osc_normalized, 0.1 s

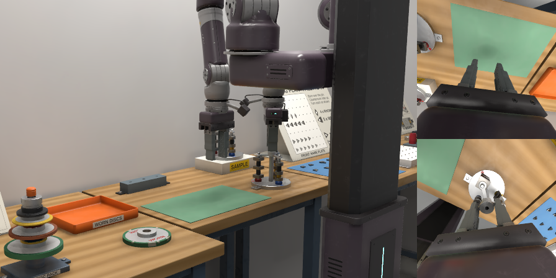R 252 -138 124, 0 0 -100, 68 -73 0, 37. L 264 95 130, 0 -1 -100, 0 100 -1, 39. Base. Camera -811 1201 446, 70 -70 -17, -71 -71 0

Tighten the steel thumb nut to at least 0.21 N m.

[0.000, 0.004, 0.001, 0.000, 0.001, 0.324, 0.21, 0.000, 0.000, 0.000, 0.000, 0.000, 0.000, 0.16, 0.000, 0.000, 0.000]
